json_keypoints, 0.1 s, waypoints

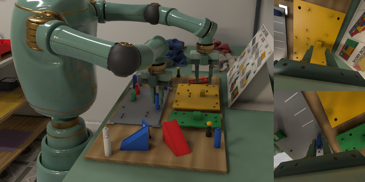R 429 -89 859, 1 0 -100, 95 -33 1, 19. L 608 36 900, 0 0 -100, 100 -7 0, 40. Base. Camera 523 -1142 1338, -15 91 -38, 99 15 -4
{"right": {"points": [427.3, -88.4, 978.7, 410.3, -82.5, 858.5, 446.9, -95.1, 858.9]}, "left": {"points": [607.5, 36.2, 1020.1, 637.9, 34.3, 900.2, 578.2, 38.7, 900.0]}, "base": [0.0, 0.0, 0.000]}

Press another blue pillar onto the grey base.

{"right": {"points": [428.0, -88.8, 965.0, 419.4, -85.5, 844.9, 438.3, -92.0, 845.1]}, "left": {"points": [608.2, 37.2, 1019.2, 638.7, 35.0, 899.3, 579.0, 38.8, 899.0]}, "base": [-0.2, -0.2, 0.000]}
